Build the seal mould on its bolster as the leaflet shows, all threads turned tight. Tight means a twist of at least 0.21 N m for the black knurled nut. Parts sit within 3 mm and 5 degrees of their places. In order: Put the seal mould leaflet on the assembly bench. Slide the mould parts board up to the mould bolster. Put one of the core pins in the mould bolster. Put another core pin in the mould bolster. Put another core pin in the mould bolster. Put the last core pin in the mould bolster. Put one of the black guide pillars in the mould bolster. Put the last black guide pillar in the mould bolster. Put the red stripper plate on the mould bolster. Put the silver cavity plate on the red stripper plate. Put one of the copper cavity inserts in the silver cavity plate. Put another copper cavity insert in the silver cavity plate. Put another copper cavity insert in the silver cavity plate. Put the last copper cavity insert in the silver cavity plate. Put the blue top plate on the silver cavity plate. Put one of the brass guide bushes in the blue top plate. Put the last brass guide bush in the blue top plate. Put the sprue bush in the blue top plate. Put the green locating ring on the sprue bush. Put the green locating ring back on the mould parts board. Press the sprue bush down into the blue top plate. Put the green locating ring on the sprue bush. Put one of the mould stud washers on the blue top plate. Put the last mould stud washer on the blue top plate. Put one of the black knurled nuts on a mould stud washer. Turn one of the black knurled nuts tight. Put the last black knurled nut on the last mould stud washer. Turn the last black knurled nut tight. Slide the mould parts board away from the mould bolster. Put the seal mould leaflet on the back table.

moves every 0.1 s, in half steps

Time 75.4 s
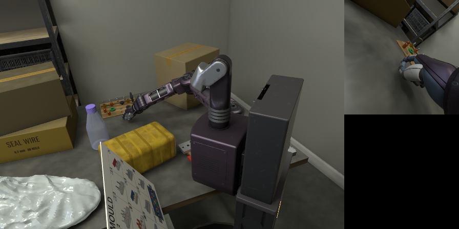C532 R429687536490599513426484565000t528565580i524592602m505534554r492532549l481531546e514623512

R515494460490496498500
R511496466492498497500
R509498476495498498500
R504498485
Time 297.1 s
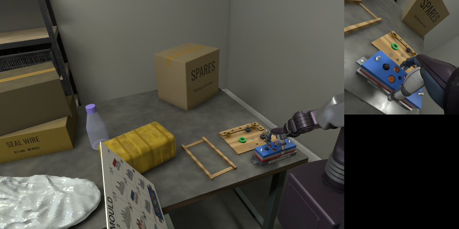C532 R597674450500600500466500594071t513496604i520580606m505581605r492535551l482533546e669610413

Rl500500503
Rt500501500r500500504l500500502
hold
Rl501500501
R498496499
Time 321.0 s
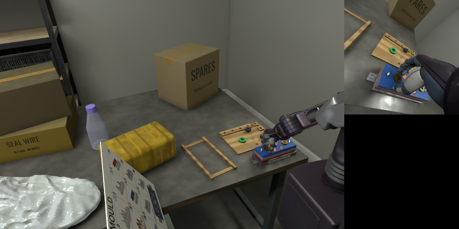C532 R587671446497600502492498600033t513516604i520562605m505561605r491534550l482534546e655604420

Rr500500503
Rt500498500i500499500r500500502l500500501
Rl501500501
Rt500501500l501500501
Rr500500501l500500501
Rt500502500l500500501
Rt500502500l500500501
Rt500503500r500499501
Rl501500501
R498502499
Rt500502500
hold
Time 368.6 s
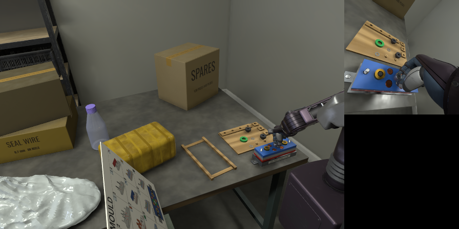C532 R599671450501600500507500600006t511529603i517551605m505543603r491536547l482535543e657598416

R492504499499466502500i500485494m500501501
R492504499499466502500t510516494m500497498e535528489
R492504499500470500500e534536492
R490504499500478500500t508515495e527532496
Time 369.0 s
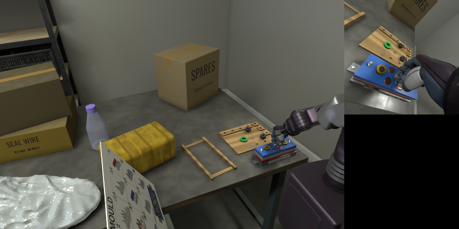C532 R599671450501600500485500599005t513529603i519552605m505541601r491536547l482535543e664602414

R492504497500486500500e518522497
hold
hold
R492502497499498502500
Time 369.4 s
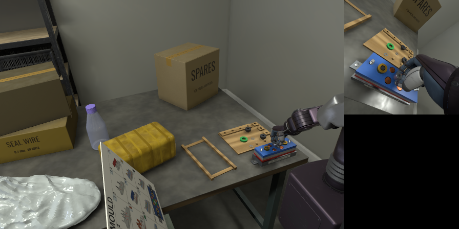C532 R598671450501600500479500598005t513528604i520551605m505540601r491536547l482535543e666605413

hold
hold
R494502498t506513496i498488496
R494500498t502504499i499496499
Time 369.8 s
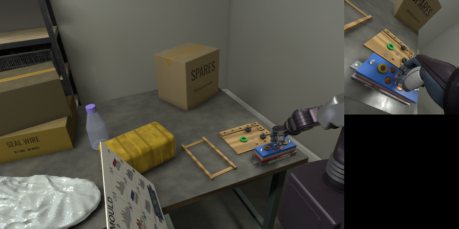C532 R598671450500600500478500598005t513528604i520551605m505540601r491536547l482535543e666605413

Rt500499500i500501500m500501500
Rt500497500i500503500m500504500
Rt501495500i500505500m500506501
Rt501492500i500508500m500516504r500500501l500500502
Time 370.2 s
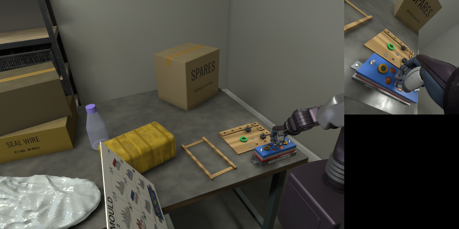C532 R598671450500600500478500598011t512525604i519554605m504543600r491536547l482535543e666605413

Rt500494501i501508500m501519505r500498505l500499503
R498500499t500497501i501507500m501518504r500499504l501498505
Rm501506501l500499503
Rt500499500i500503500r501499503l500500503
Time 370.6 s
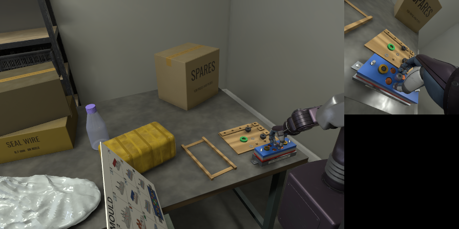C532 R598671450500600500478500597031t513519605i520563605m505563605r491535551l482533547e666605413

R502500501i500499500m500498500
Rt500496499i500499500m500501500r500499503
Rt499496500l501499502
hold
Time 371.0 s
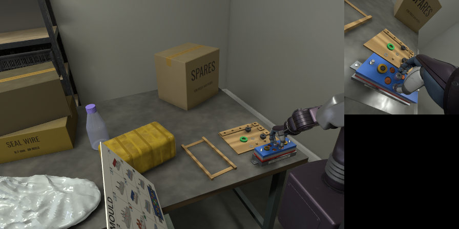C532 R598671451500600500478500598033t513516604i520563605m506562605r492533555l482533549e667605413

R499500497t500499500
hold
Rt500501500
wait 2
R496498499t500503500i500498500m500499500
R494496498t501508499i499496499m500496499r500501499l500501499
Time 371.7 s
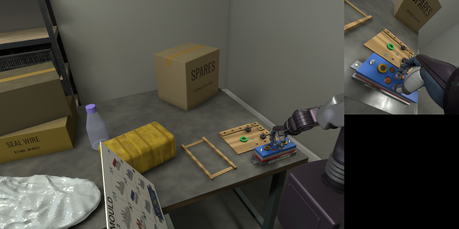C532 R598671450500600500478500598033t512516604i520562605m506562605r491533555l482532550e667605413

R492494497t501513498i499493499m500494499r500500497l501500498
R491494497t501513497i499493499m499493499l501500498
Rt500499501i500501501m500501501r500500501l500500501
R496496499t499493502i501503501m500502501r500500502
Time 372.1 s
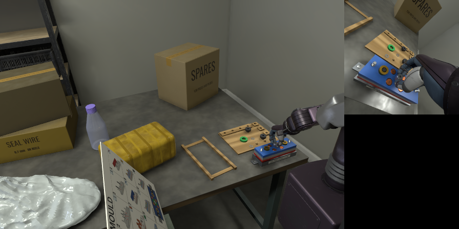C532 R597671450500600500478500598017t513527603i519556605m505556604r492533553l482533549e666605413

Rt499492502
Rt500497500i500495500m500496500
Ri500495500
Ri500495500m500495500
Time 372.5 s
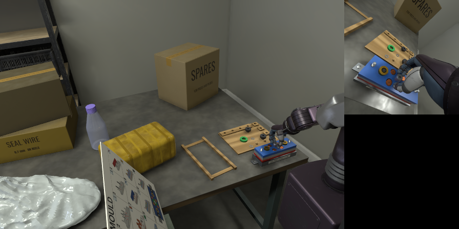C532 R597670450500600500478500598024t512520605i520556605m505557605r492533555l482533550e666604413

Ri500495500m500496500
Ri500495500m500496500
Rm500495500
Ri500500499m500495500
Rt500503500i499497499m500499499
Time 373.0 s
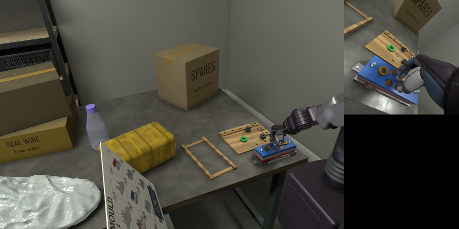C532 R597670450500600500478500598018t513521604i520551606m505551606r492533555l482533550e666604413

R499500497t500508498i499495498m500498498r500501499l500500498
Rt501512497i499492498m500496497r500500497
Rt501511497m500495498l501500498
Ri499493498m500495498r500500498l501501498
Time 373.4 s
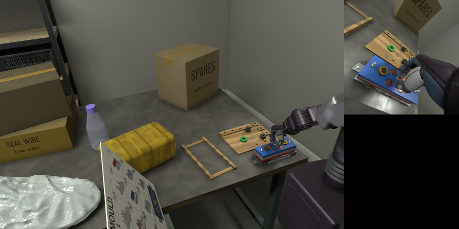C532 R597670450500600500478500598012t513525603i520549605m505550604r492534553l482533548e666604413

Rt501510498i499492498r500500498
Rr500500498l500500498
Rr500500498l500500498
Rr500500498
hold
Rt502511497r500501498l500501498
hold
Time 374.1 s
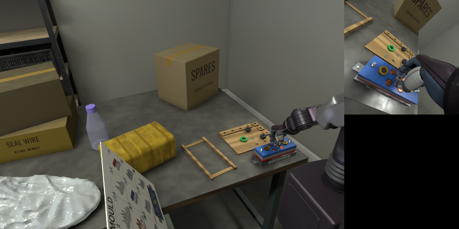C532 R597670450500600500478500598011t513525604i521548606m506549604r492534549l482534545e666604413

R501498498501500503500
hold
R501500498501500504500r500501499l500501499
hold
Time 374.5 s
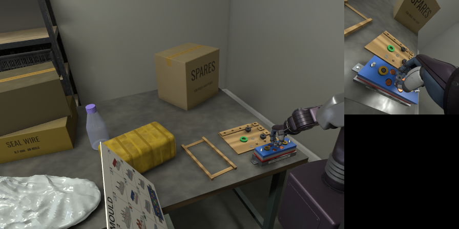C532 R597670450497600500478499598011t513525604i521549606m506549604r492535547l482535543e667605413

R498500499499500502500
R498500499499500502500
R499498497499500504500
hold
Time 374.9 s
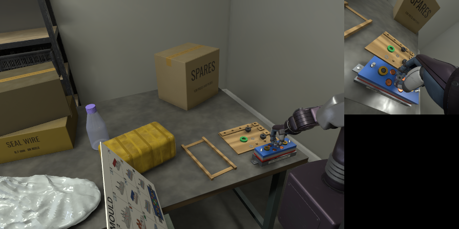C532 R597670450495600500478499598011t513525604i521548606m506549604r492535547l482536543e668606412

R501498498501500503500
R501500498501500503500
Ri497492497m499496499r499501500
R498498499499500504500
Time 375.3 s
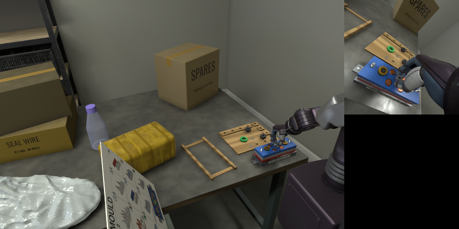C532 R597670450494600500478499598011t513525604i520549606m505549604r491536547l482536543e669606412

hold
R501500498501500504500
R501500498
hold
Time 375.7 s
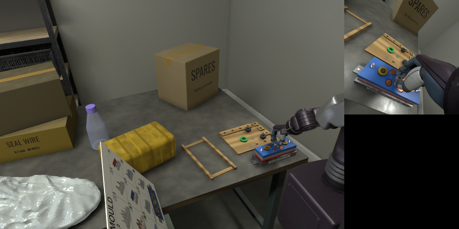C532 R597670450491600500478498598011t513525604i520549606m505549605r491536547l481536543e670607411

R501498498499500502500
R501498498499500504500
R501498498501500504500
hold
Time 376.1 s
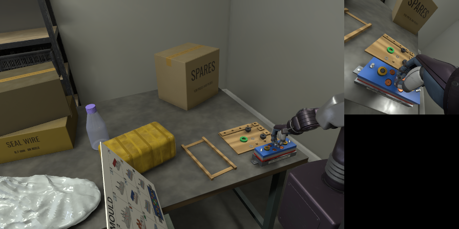C532 R598670450489599500478498598011t513525604i520549606m505549605r491536547l481536543e671608410

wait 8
R498502499
hold
R499504497
hold
R498504499
hold
Rm500498499
hold
hold
Rt501506499i499496499m500499500
R499500497t500499500i500499500m500499500
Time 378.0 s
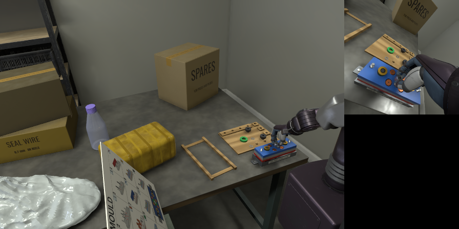C532 R598671450489599500478497598011t513525604i520549606m505549604r491536547l481536543e671608410

Rt500498500i500502500m500502500
Rt500496500i500504500m500504500
R498498499t500494500i500510499m500508500r500500501l500500501
R498496499t500496500m500508500r500500503l501498504
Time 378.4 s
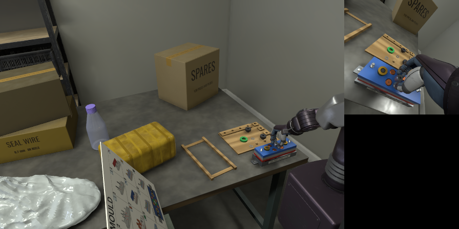C532 R598670450489599500478498598023t513520604i520556605m505555605r491536548l481536543e671608410

R498494499t500499500i500505499r500498505l500499503
R498494499i500501500r500499503l501498504
R498494499r500498503l500500502
R498494499r500499504
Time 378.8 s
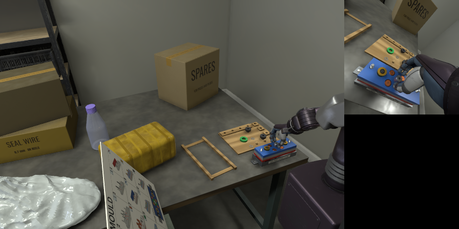C532 R598669450489599500478498598027t513520604i520559605m505559605r491534552l482534547e671608410

R499494497r500499503l500500501
R499492497l500500501
R498492499501500498500r500500501
R498490499499500496500l500500501
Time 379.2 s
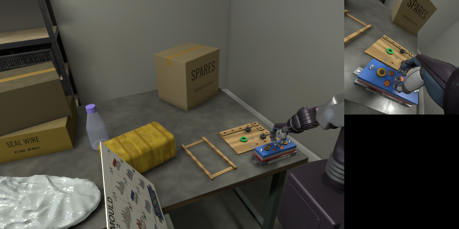C532 R598668450489599500478498598027t513520604i520559605m505559605r491533555l481534548e671607410

R496486501501500492500
R496480501500500487500
R496480499501500485500
R498482499500500487500e482472503
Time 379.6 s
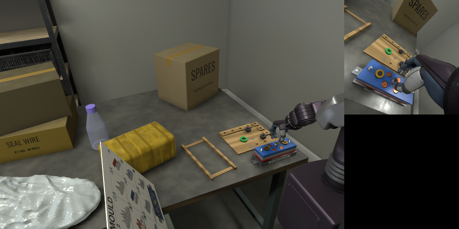C532 R597665450498600500478499598027t513520604i520559605m505559605r491533555l481534549e668603411

R498488499
hold
hold
Rm501500501
Rt512504501i501509501m501504502r500500501
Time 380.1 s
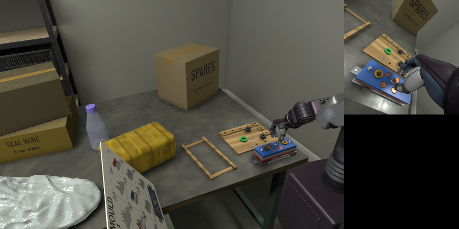C532 R598664451500600500478500598027t513520604i520559605m505559605r491533555l481534549e666601411

Rt533521494i502528498m501521504r500500514l501499506
Rt542538481i502546489m499548496r497523541l498506526
Rt530550467i502548478m498559482r495566538l489535537
Rt502550462m498541482r494582513l482563520
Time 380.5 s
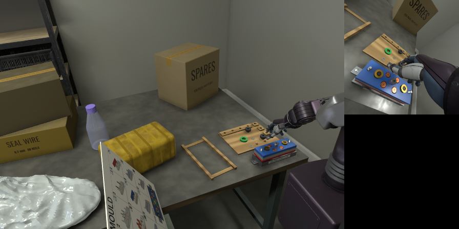C532 R598664451500600500478500598038t557554588i522604596m505605603r489556597l479540577e666601411

Ri500516486m499519487r497561490l486561497
Rt493515487i499504497m500508492r499526486l494532489
Rt498502498i497495506m499498501r500509493l500511492
Rt499488508i492468521m499468515r501486508l501497502
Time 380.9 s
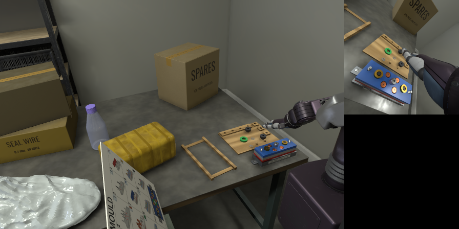C532 R598664451500600500478500598024t550586563i522619584m504625589r485616587l465598577e667601411

Rt491476512i493441523m500427505r503441510l506467511
Rt481466508i496433512m502422474r506419482l513439496
R498500499501500498500t472463497i499455502m502448459r505439461l513443472
Rt480474494m502482469r503475461l504468465
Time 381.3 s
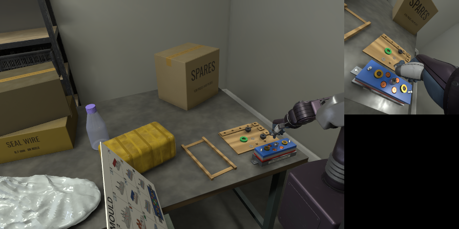C532 R598664451500600500478500598000t531553573i514549607m505540575r491537575l477540574e666601411

Rt487485495i500492498
Rt495495498m500499496r500500493l503500492
R499500497i500497499m500500498l502500497
R499506496t499499499
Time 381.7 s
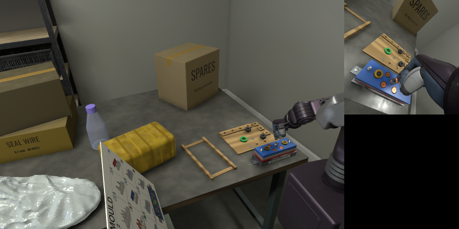C532 R597664451500600500478500598000t519538568i514541605m505536563r491534556l481533551e666601411

R500512494t498499499
R500514494
R500514494
hold
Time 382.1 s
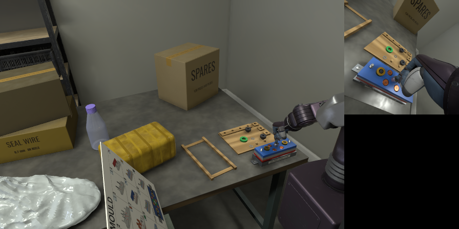C532 R598666450500600500478500598000t518537567i514541605m505536562r491534556l482532550e666602412

hold
hold
R497502501
R497506503
R497510503
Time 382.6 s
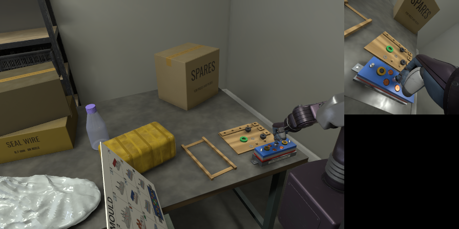C532 R598667450500600500478500598000t517537567i514540604m505536562r491534556l482532550e666603412

R498510499
R499514497
R499518497
R501520498
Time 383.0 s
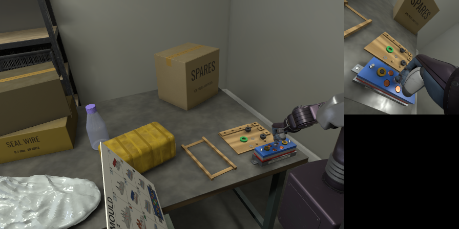C532 R597668450500600501478499597000t517537567i515538604m505536562r491534556l482532550e666603413

R503522499
R503522497i499504501
R503522497i499505502
hold
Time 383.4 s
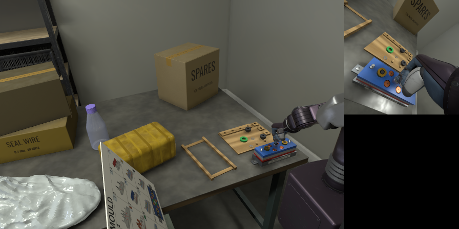C532 R597668450499600502478498597000t517537567i515536603m505536562r491534556l482532550e666604413

Ri499506502
Ri499507502
Ri499506502
Ri498509503
R504522499i498510503
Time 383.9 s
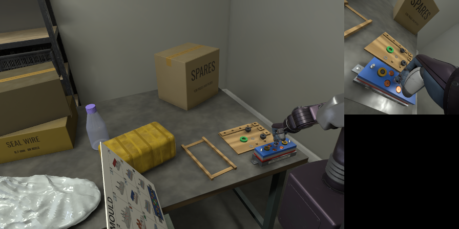C532 R597668450499600501478498597000t517537568i515536603m505536562r491534556l482532550e666604413

R506522502
R507522504i499508503
R509524505i498510503
R509524505i498512503
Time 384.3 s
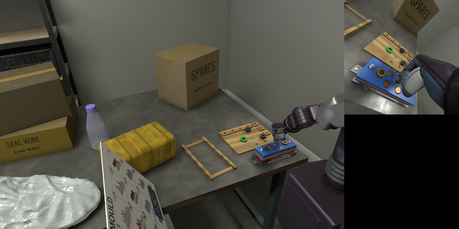C532 R597668451499600501478499597000t517537567i516534602m505536562r491534556l482532550e666604413

R509522505i498511504
R509522503i498513505
Ri497514506
Ri497517506
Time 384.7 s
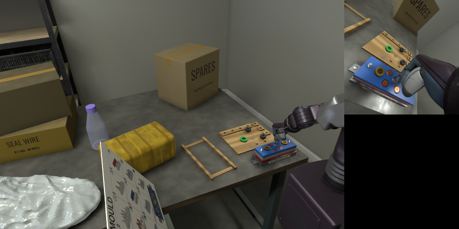C532 R598669451499600501478499597000t517537567i516532601m505536562r491534556l482532550e667604412

hold
Ri496519506
Ri496520506
hold
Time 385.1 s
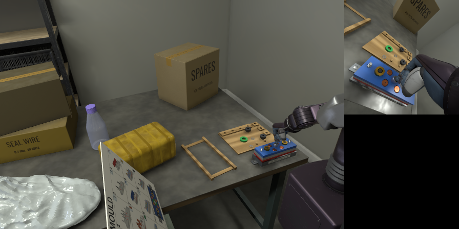C532 R598669451499600501478499597000t517537567i515535603m505536562r491534556l482532550e667604412

Ri497519505
Ri497520504
hold
R500520500i496521504
R501522498
R501522498i496520504
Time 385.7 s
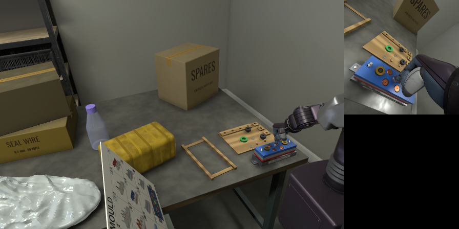C532 R598668451499600501478499597000t517537567i515538604m505536562r491534556l482532550e667604412

R501524498
R500522500i496520503
R498516499
R496508501i497520503
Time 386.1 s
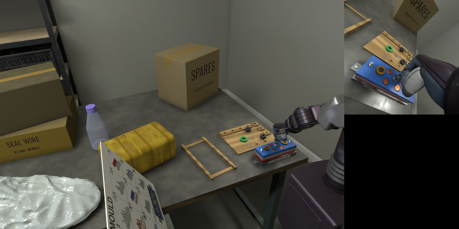C532 R598668450499600501478499597000t517537567i514542605m505536562r491534556l482532550e667604412

R496496501
R497482501i498514501
R499472497i500499500
R499472497i501490498
